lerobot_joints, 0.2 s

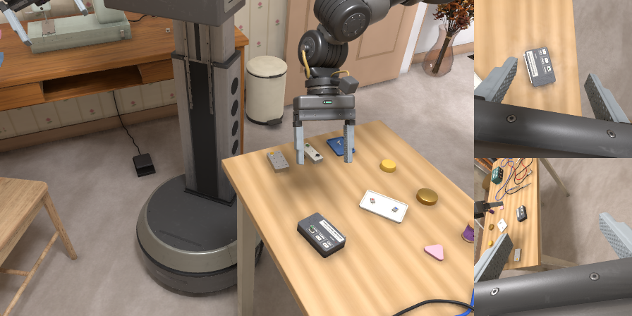R joints 89 32 -63 135 -65 -17 -32, 462 -13 414, 37 74 -56, 73 -61 -32, 110. L joints 62 91 -76 137 -65 -44 -21, 389 524 201, 53 26 -81, 50 -87 5, 86. Torso joints 808. Camera 1016 612 714, -70 -31 -64, -40 92 0
{"right_j1.pos": 88.7, "right_j2.pos": 32.5, "right_j3.pos": -63.3, "right_j4.pos": 134.7, "right_j5.pos": -65.1, "right_j6.pos": -17.1, "right_j7.pos": -31.7, "right_grip.pos": 100, "left_j1.pos": 62.4, "left_j2.pos": 90.7, "left_j3.pos": -76.4, "left_j4.pos": 136.9, "left_j5.pos": -64.9, "left_j6.pos": -43.8, "left_j7.pos": -21.2, "left_grip.pos": 78, "t1.pos": 808.1}

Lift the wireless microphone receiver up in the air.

{"right_j1.pos": 88.7, "right_j2.pos": 32.5, "right_j3.pos": -63.3, "right_j4.pos": 134.7, "right_j5.pos": -65.1, "right_j6.pos": -17.0, "right_j7.pos": -31.8, "right_grip.pos": 100, "left_j1.pos": 60.6, "left_j2.pos": 81.6, "left_j3.pos": -77.7, "left_j4.pos": 132.9, "left_j5.pos": -77.5, "left_j6.pos": -48.1, "left_j7.pos": -2.0, "left_grip.pos": 78, "t1.pos": 808.0}
